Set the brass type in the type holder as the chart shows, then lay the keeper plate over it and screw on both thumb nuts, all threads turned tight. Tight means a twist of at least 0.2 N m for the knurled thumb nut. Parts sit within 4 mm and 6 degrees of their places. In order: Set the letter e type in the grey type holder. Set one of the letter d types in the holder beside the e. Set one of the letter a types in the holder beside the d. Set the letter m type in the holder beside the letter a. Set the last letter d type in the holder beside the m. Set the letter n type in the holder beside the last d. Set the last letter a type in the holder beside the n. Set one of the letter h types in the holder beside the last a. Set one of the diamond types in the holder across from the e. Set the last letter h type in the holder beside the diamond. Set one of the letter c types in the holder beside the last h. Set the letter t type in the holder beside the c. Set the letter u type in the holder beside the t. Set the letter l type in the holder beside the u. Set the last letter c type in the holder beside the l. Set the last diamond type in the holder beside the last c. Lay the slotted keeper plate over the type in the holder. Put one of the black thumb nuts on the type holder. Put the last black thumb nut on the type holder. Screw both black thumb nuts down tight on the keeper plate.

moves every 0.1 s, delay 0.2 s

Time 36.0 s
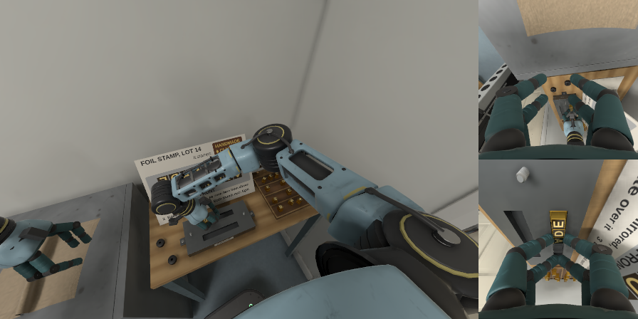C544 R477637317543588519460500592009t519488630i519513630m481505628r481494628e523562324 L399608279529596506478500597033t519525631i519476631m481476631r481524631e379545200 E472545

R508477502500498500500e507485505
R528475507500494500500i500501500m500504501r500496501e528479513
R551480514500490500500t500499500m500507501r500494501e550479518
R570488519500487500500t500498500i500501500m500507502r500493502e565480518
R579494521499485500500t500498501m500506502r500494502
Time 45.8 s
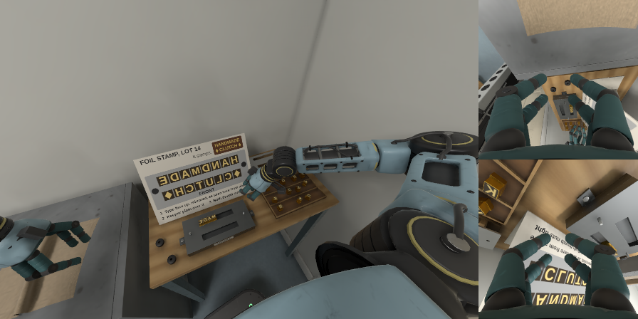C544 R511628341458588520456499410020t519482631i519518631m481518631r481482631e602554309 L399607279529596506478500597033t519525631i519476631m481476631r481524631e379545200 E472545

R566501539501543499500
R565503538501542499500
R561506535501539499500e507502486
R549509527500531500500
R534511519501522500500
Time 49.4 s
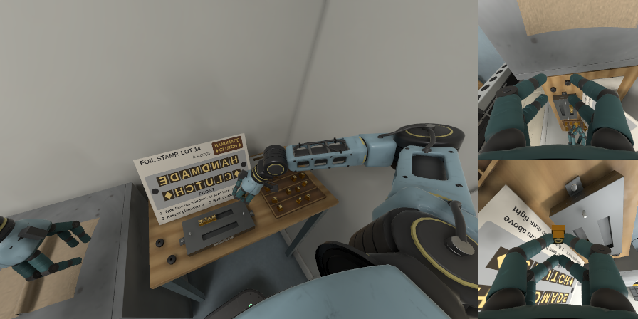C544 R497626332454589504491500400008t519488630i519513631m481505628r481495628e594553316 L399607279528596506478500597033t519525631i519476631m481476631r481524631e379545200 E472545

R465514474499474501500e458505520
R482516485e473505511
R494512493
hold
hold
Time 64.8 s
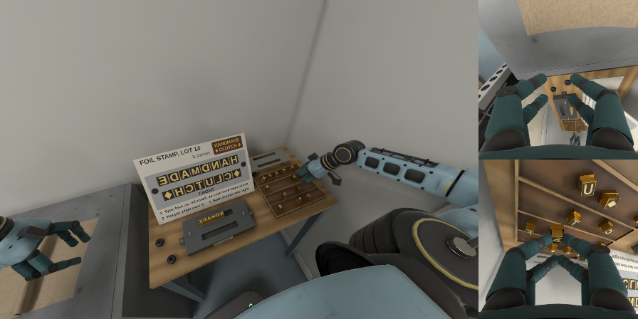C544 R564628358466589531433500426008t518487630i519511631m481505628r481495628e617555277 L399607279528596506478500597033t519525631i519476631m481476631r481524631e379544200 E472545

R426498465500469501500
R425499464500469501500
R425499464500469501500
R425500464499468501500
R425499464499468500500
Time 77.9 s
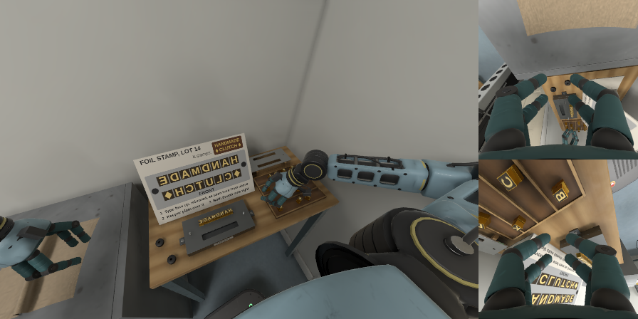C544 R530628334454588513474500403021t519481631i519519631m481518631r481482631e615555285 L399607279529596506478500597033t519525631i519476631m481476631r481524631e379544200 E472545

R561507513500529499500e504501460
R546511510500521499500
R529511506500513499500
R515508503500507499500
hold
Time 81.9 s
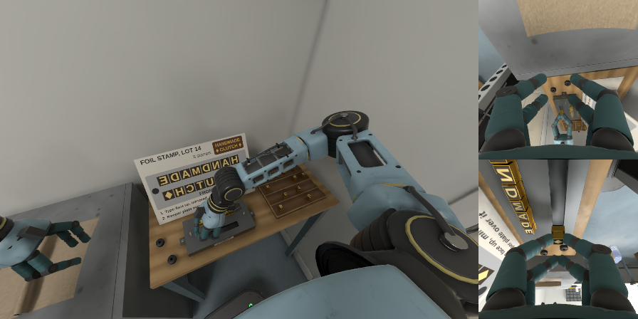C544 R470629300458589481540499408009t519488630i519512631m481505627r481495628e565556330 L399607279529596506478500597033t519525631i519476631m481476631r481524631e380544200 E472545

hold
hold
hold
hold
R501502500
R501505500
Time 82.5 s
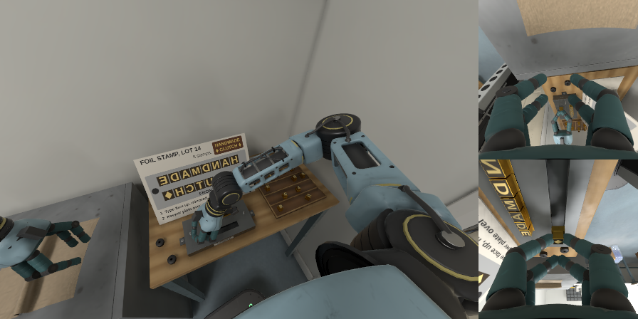C544 R469632299457588481540500408009t519488630i519512631m481505627r481495628e562558330 L399607279529596506478500597033t519525631i519476631m481476631r481524631e379544200 E472545

R501507500
R501507499
R500507499
R500507499
R499506499e496500501
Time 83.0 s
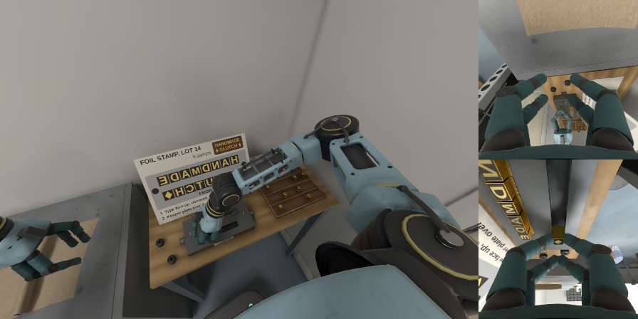C544 R469634300457588481540500408009t519488630i519513631m481505627r481495628e561559330 L399607279529596506478500597033t519525631i519476631m481476631r481524631e379544200 E472545

R499505498t500519491i499468481
R499503499
R500502499500501500500
hold
hold
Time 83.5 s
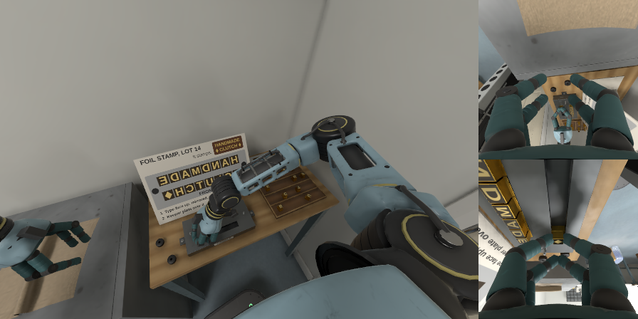C544 R468636299457588481540500408008t519488630i519512631m481505627r481495628e560559330 L399607279529596506478500597033t519525631i519476631m481476631r481524631e379544200 E472545

hold
Rt500515493i499475487m500483490r500517490
R500502499t500505498i500491496m500494497r500506497
Rt500499500i500501500m500501500r500499500
R500499499t500497500i500503500m500503500r500497500
R502488500t500497500i500504500m500503500r500497500
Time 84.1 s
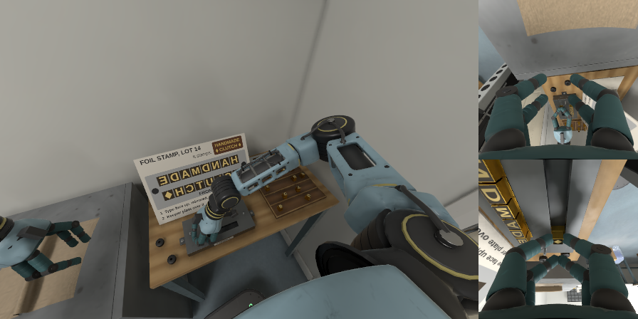C544 R468636299457588481539499408009t519487630i519512630m481505628r481494628e559559331 L399607279529596506478500597033t519525631i519476631m481476631r481524631e379544200 E472545

R506477504500502501500
R523474519500509501500t500500499
R541479535500517500500t500500501i500502500m500505501r500495501
R556488548500523500500t500499501m500507502r500493502
R562494554500526500500t500498501m500507502r500493502
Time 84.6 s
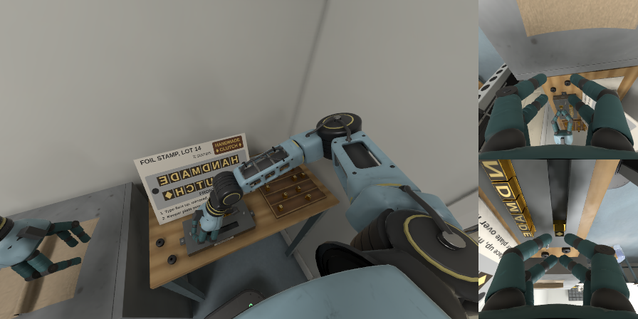C544 R470631301456588483536500407017t519484630i519517630m481509628r481491628e564557330 L399607279529596506478500597033t519525631i519476631m481476631r481524631e380544199 E472545

R565498556500527500500m500505502r500495502
R565499557500527499500m500504501r500496501
R566500557500528499500
R566500557500528499500i500501501m500502501r500498501
R566501556500528499500
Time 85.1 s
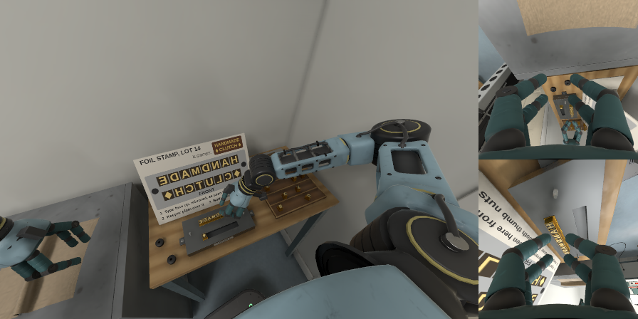C544 R492628322453588498504500400020t519482631i519518630m481517630r481483630e591555318 L399607279529596506478500597033t519525631i519476631m481476631r481524631e379544199 E472545

R566501556500527499500
R567500557501528499500
R567500557501528499500
R567500557501528499500
R567500556500527500500
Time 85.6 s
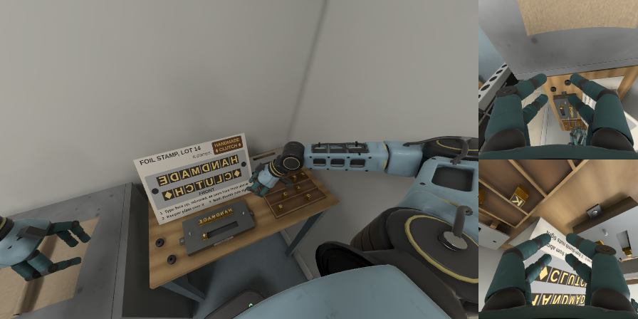C544 R517628345455588515467499406021t519482631i519519631m481519631r481481631e606554303 L399607279529596506478500597033t519525631i519476631m481476631r481524631e379544200 E472545

R566500556500527500500
R566500556501527500500
R565501554501527499500
R561504551501526499500
R549508540500521499500
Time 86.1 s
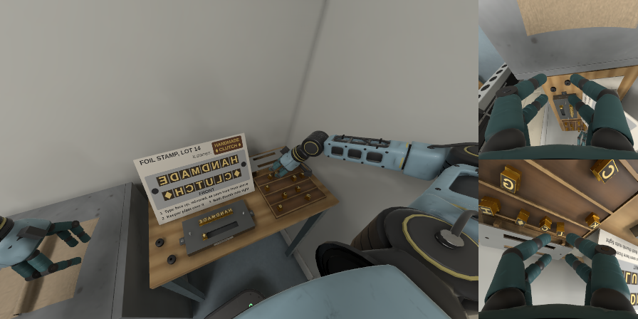C544 R543628369464588530435499424021t519482631i519519631m481519631r481481631e610553297 L399607279529596506478500597033t519525631i519476631m481476631r481524631e379544200 E472545

R534511527501515499500
R519508515501508499500
R509505506
hold
R501500500
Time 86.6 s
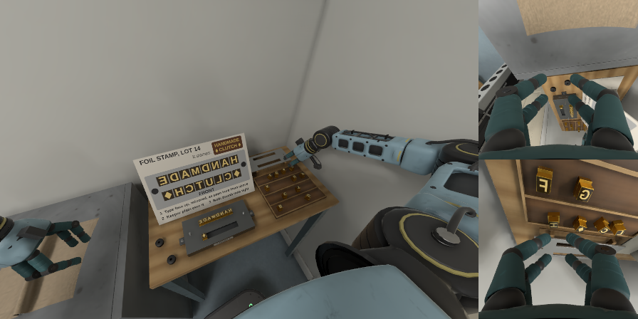C544 R561631384473588538418499443021t519482631i519519631m481519631r481481631e608554299 L399607279528596506478500597033t519525631i519476631m481476631r481524631e379544199 E472545

hold
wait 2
R500505498
R501512497i500498499m500499499r500502499
R501516497t500503499i500493498m500493498r500507498
R501516498t500504500i500495500m500495500r500505500
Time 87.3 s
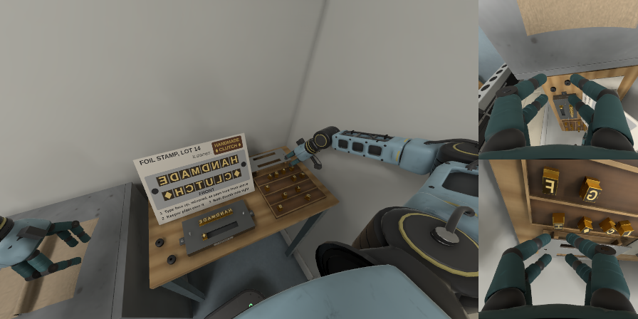C544 R562632385474588539417500444021t519482631i519519631m481519631r481481631e608554300 L399607279528596506478500597033t519525631i519476631m481476631r481524631e379544200 E472545

R500512499i500496501
R500508499t500503501i500497501m500497501r500503501
Ri500501500m500496500r500504500
R500502499500501500500t500504498i500492496m500494497r500507497
R500500499t500512494i500479490m500483491r500517491
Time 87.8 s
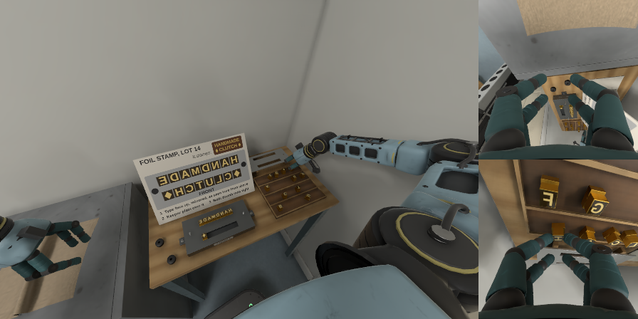C544 R562637384474588539417500444013t519486631i519515632m481513631r481487631e607555301 L399607279528596506478500597033t519525631i519476631m481476631r481524631e379544200 E472545

R500498499t500519490i500469482m500474484r500526484
R500490499t500519490i500469482m500477485r500523485
R499481497500501500500t500520490i500468482m500477486r500523486
R489470489500506500500
R477464478500513500500
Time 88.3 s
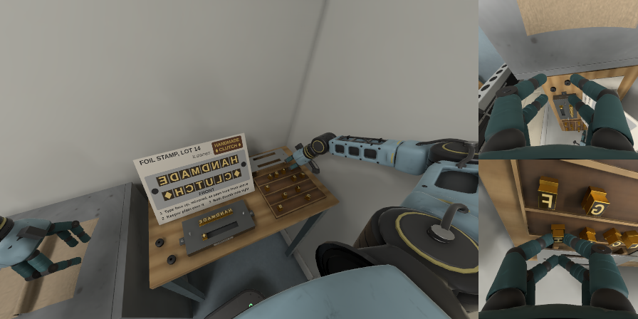C544 R562638384474588539417500445009t519488630i519513630m481505627r481495628e607555301 L399607279528596506478500597033t519525631i519476631m481476631r481524631e379544199 E472545

R462470465500522500500i500468481
R451480455500529500500
R444490449501533500500
R441495447501535500500
R440497446501535500500
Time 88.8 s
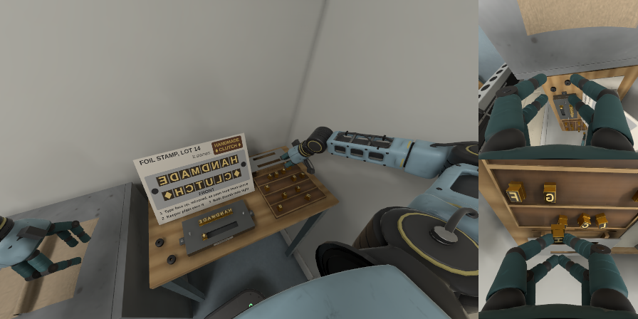C544 R553627375483589542407500462008t519488630i519512631m481505628r481495628e610553297 L399607279528596506478500597033t519525631i519476631m481476631r481524631e379544200 E472545

R440498445501535501500e461509548
R440499444501535501500
R441498444501535500500
R441498444501535500500
R441499443500535500500
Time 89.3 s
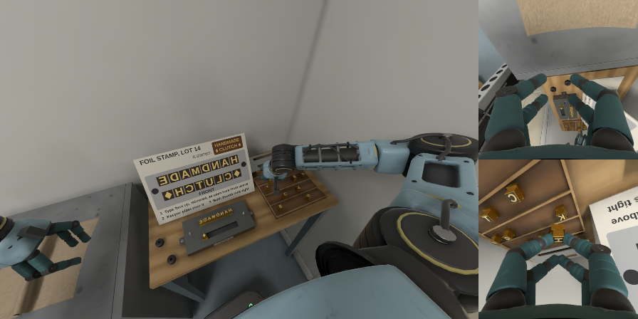C544 R530626354504589546400500509008t519488630i519512631m481505628r481495628e599556311 L399607279528596506478500597033t519525631i519476631m481476631r481524631e379544200 E472545

R441499443500535500500e407520537
R441500442499535500500e403511528
R441499442500534500500e401497519
R442499443500534499500e399486508
R443499444500534499500e403477498
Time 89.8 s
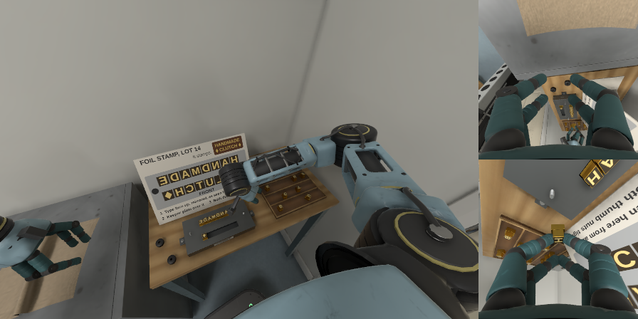C544 R508626332525588539416500554008t519488630i519512631m481505628r481495628e567563328 L399607279528596506478500597033t519525631i519476631m481476631r481524631e379544199 E472545

R445501445500533500500e410476488
R451505451500529500500e427487483
R460510459500524501500e443498481
R475515473499516501500e466508486
R487516486
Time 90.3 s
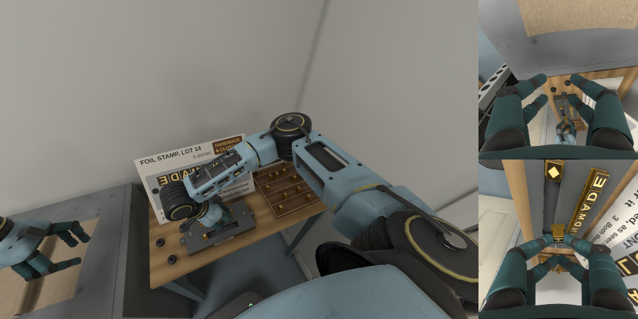C544 R486627311541588525448500585008t519488630i519512631m481505628r481495628e530556328 L399607279529596506478500597033t519525631i519476631m481476631r481524631e380544200 E472545

R496512494
R500507498
R501503499500500501500
hold
hold
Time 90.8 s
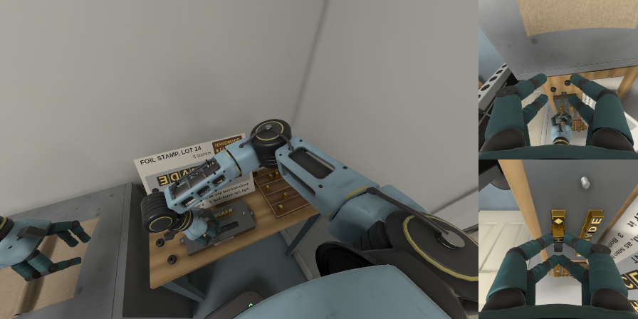C544 R479631304544588518460501592008t519488630i519512631m481505628r481495628e521559324 L399607279529596506478500597033t519525631i519476631m481476631r481524631e379544200 E472545

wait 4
R502499500
hold
hold
hold
R502501500
R502503500
R502506500
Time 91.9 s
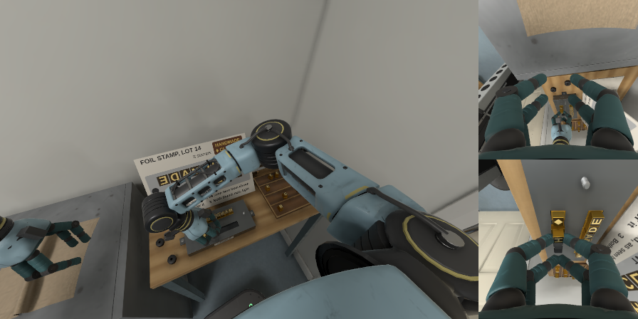C544 R479632304543588518460500592008t519488630i519512631m481505628r481495628e521559324 L399607279529596506478500597033t519525631i519476631m481476631r481524631e379544200 E472545

R502507500
R501507500
R500507499
R499506498t500519491i500468480
R499505498
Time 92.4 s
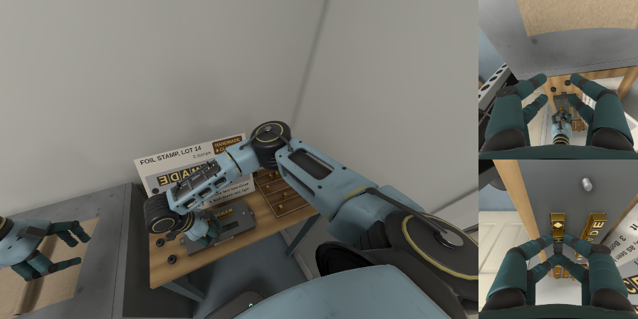C544 R479634304544588518460500592008t519488630i519512631m481505628r481495628e521560324 L399607279529596506478500597033t519525631i519476631m481476631r481524631e379544200 E472545

hold
hold
hold
R501501499t500510496i500482492m500488494r500512494
R501502499t500499500i500499500m500501500r500501500
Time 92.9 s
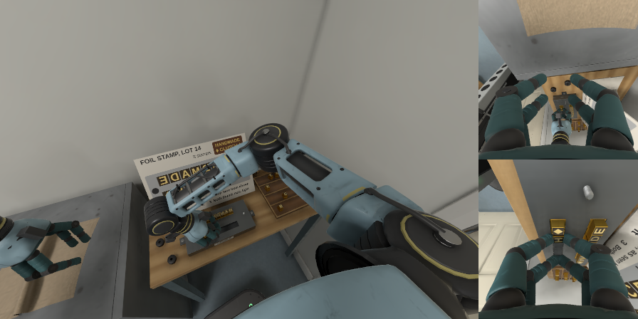C544 R479636304543588519460500592008t519488630i519512631m481505628r481495628e520561324 L399607279529596506478500597033t519525631i519476631m481476631r481524631e379544200 E472545

R501501499t500498500i500502500m500502500r500498500
R501498499t500497500i500505500m500504500r500496500
R502488500i500504500
R506478503
R524475513500501500500i500502500m500504501r500495501
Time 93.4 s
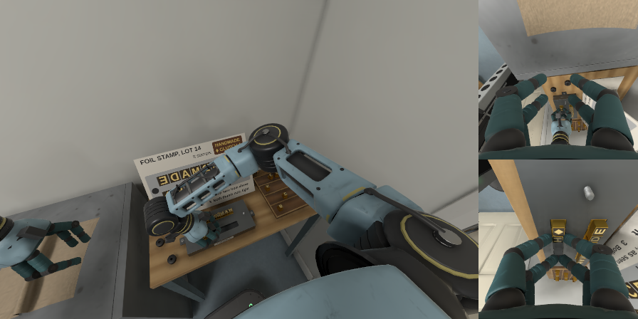C544 R479636304543588519460500592015t519484630i519515631m481509628r481492628e520561324 L399607279529596506478500597033t519525631i519476631m481476631r481524631e379544200 E472545

R544479525500503500500t500499500m500506501r500493501
R560487534500504500500m500507502r500493502e561483520
R567493538500505500500t500499501i500501500r500495502e568485516
R570497539500505499500r500497501e572485511
R570499539500505499500t500499501m500502501r500498501
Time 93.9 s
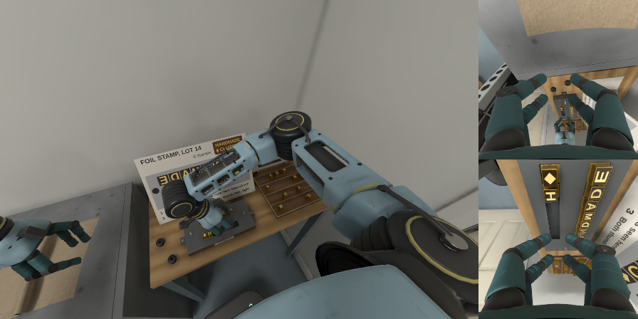C544 R491628311543589517463500593019t519483630i519518631m481515630r481485630e532556329 L399607279529596506478500597033t519525631i519476631m481476631r481524631e379544200 E472545

R571500539500505499500t500499500
R571499539500505499500
R571499539500505499500r500499500
R571500539500505499500m500501500e568495479
R571500539501505499500e564496474
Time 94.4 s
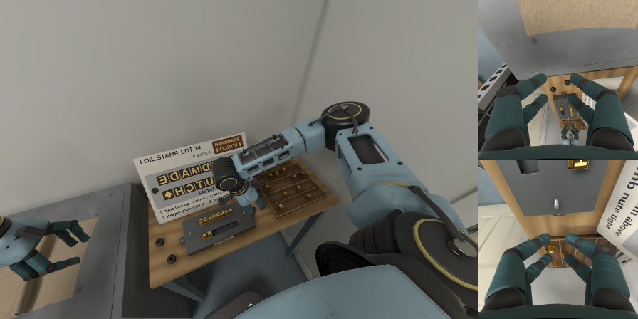C544 R518627327544589514469500595021t519481631i519518631m481518631r481482631e562551330 L399606279529596506478500597033t519525631i519476631m481476631r481524631e379544199 E472545

R571500539501505499500e558497471
R569503538501505499500
R565505535500504499500
R552509528500503499500
R537511519501502499500
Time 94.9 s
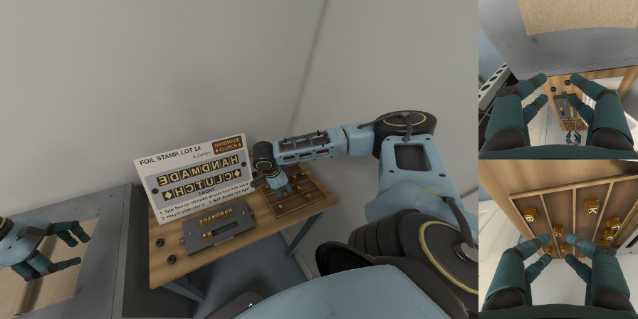C544 R545628343545589511476500597021t519481631i519518631m481519631r481481631e588550321 L399607279529596506478500597033t519525631i519476631m481476631r481524631e379544199 E472545

R521509510
R510505505
hold
hold
hold
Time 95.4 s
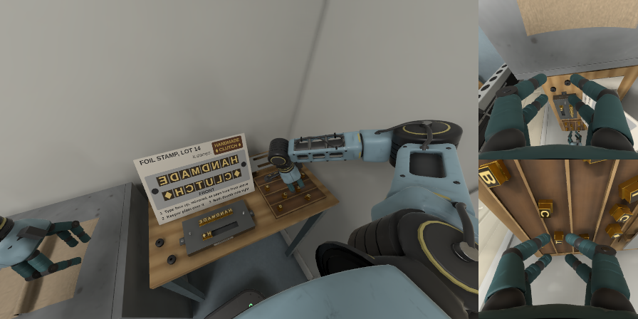C544 R557631350546588510478500598021t519481631i519518631m481519631r481481631e595552314 L399607279529596506478500597033t519525631i519476631m481476631r481524631e379544200 E472545

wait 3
R499499498
hold
hold
R500500499
hold
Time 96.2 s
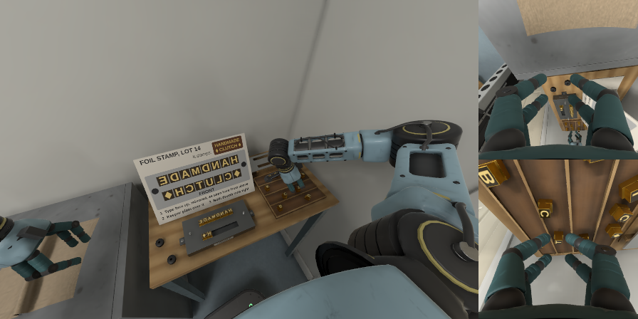C544 R557631350546588511478500597021t519481631i519518631m481519631r481481631e596552315 L399607279529596506478500597033t519525631i519476631m481476631r481524631e379544200 E472545

hold
R495500493500501500500
R489499487500502500500
R485499484
R485499484500502500500
R489500489
hold
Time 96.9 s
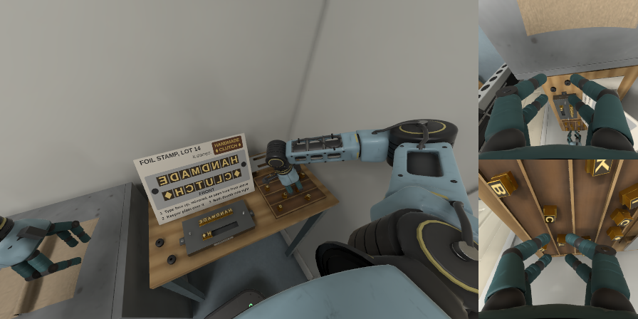C544 R554631347546588510479500598021t519481631i519518631m481519631r481481631e594552316 L399607279528596506478500597033t519525631i519476631m481476631r481524631e379544200 E472545

hold
hold
hold
R500505497
R499511495t500501500m500499500r500501500
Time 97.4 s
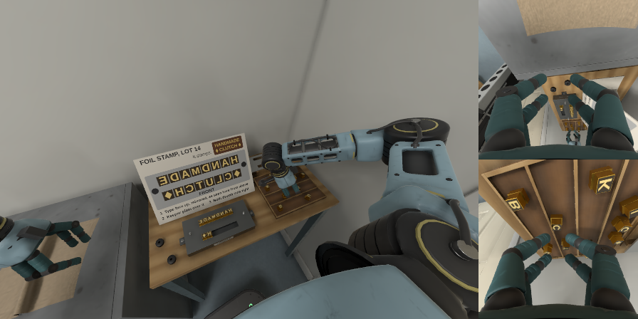C544 R551632344546588509480500598021t519481631i519518631m481519631r481481631e593552317 L399607279529596506478500597033t519525631i519476631m481476631r481524631e379544200 E472545

R499516495t500504498i500494498m500494498r500507498
R499516497t500505500i500496500m500496500r500505500
R500513498m500496500r500504500
R500508499t500503501i500498501m500497501r500503501
R501504499t500504500i500502500m500497500r500504500
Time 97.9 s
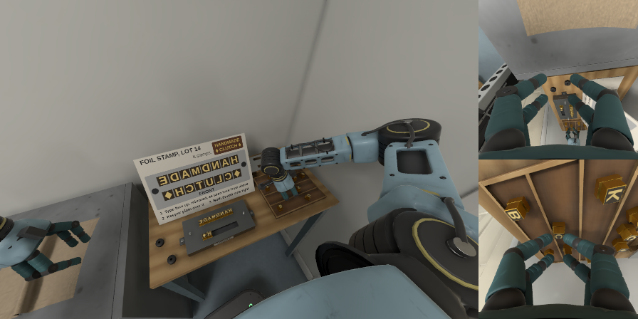C544 R551636343546588509480500598014t519485631i519515630m481515630r481486630e591553318 L399607279529596506478500597033t519525631i519476631m481476631r481524631e379544200 E472545

Rt499500500i500501500m500496500
Rt500507497i500487496m500490496r500510496
R500498499t500515493i500475489m500479489r500520489
R500491499t500521488i500468481m500473482r500527482e501495500
R499481499500499501500t500520489i500470482m500477485r500523484e505492497
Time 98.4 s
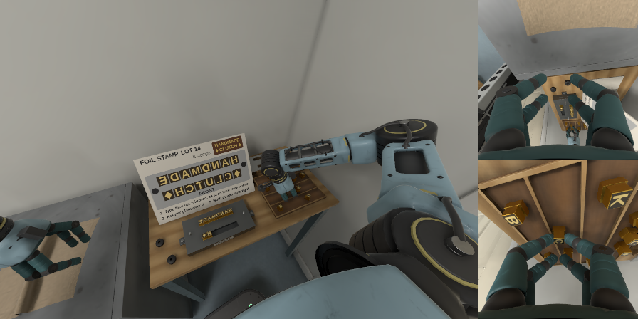C544 R551638343546588509480500598010t518488631i519514631m481507629r481493629e591554318 L399607279529596506478500597033t519525631i519476631m481476631r481524631e379544200 E472545

R493471496499490503500t500520489i500469482r500523485
R486467493498479506500t500520490
R478473489496468508500m500477485
R472482487495460510500
R468491486493455510500
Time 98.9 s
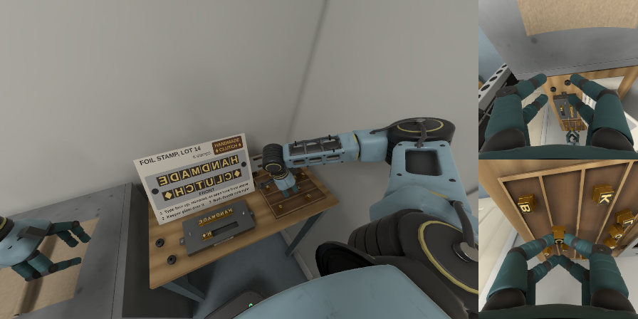C544 R548629342541590514468500595008t518489630i519514631m481505628r481495628e594552316 L399607279529596506478500597033t519525631i519476631m481476631r481524631e379544199 E472545

R465497486492452510500
R464499486491451508500
R462501485491451507500e496497503
R461501484492451505500e491495508 Le500498501
R460501483492451504500e487494511
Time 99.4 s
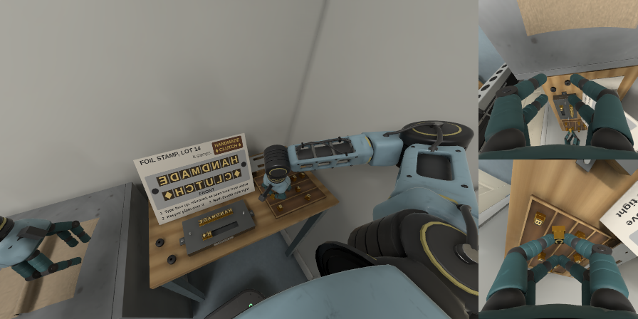C544 R534627337517596523418501558008t518489630i519514631m481505628r481495628e597551313 L399607279529596506478500597033t519525631i519476631m481476631r481524631e379544200 E472545

R460501481494450502500e483495514
R459500480495450501500e478494517
R459500479497450500500
R458499478498450500500
R459500477500450501500
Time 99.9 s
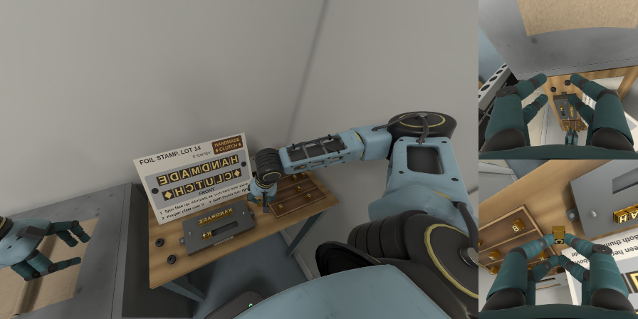C544 R518627330500598519400501493008t518489630i519514631m481505628r481495628e592549317 L399606279528596506478500597033t519525631i519476631m481476631r481524631e379544200 E472545

R459499476501450502500
R460499475503450503500e474495514
R461499474504450505500i500468481e476494512
R463499474504450507500
R464499473504451508500
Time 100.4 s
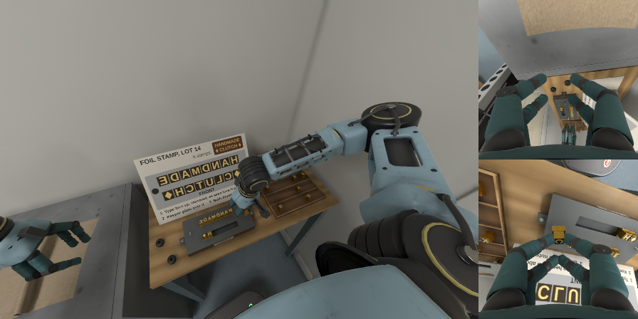C544 R501627321487598515427501431008t518489630i519514631m481505628r481495628e581548324 L399607279528596506478500597033t519525631i519476631m481476631r481524631e379544200 E472545

R466499474503451510500
R467499474503451512500
R468499475501451513500
R470501476500453514500e489500504
R473505479498457513500
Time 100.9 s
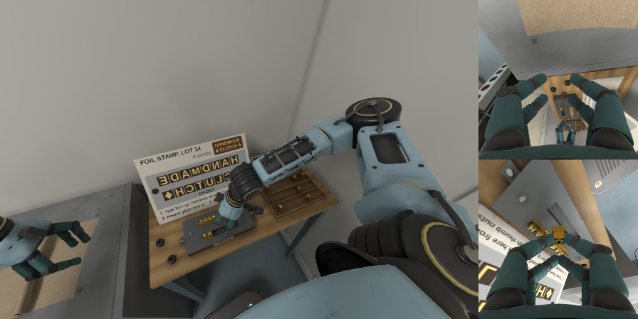C544 R487627311468595504487500401008t518489630i519514631m481505628r481495628e574547327 L399607279529596506478500597033t519525631i519476631m481476631r481524631e379544200 E472545

R478509483498464512500
R485513489498476508500
R493515494
R498512497
hold
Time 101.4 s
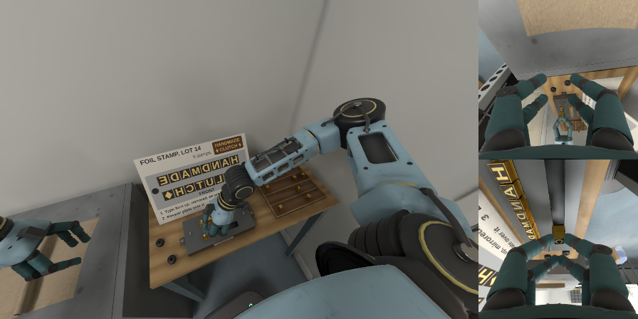C544 R477629303458589483537500407008t518489630i519514631m481505628r481495628e568548329 L399607279529596506478500597033t519525631i519476631m481476631r481524631e379544200 E472545

hold
hold
hold
R501501500500501500500t500519491i500468480
R501503500
R501505500500502500500
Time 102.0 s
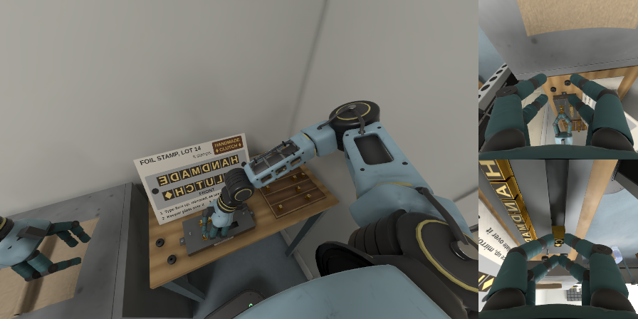C544 R477632303457588482539500408008t518489630i519514631m481505628r481495628e567550329 L399607279529596506478500597033t519525631i519476631m481476631r481524631e379544200 E472545

R500507500
R500507500
R499507499
R498506498
R498505498
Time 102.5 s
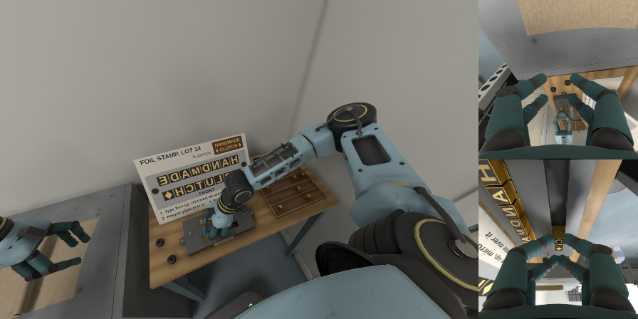C544 R476634303457588482537500407008t518489630i519513630m481505628r481495628e566551330 L399607279529596506478500597033t519525631i519476631m481476631r481524631e379544200 E472545

R498503498
hold
hold
hold
R500501499t500510496i500483492m500488494r500512494
